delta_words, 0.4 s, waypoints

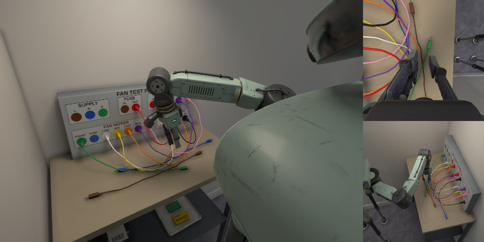R 2 391 591, 24 96 16, 50 1 -87, 22. Base. Camera 529, 3 46 89, 100 -7 0

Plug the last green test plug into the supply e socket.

R right 28 down 78 near 2 tipnear 1 cw 9 B500500500
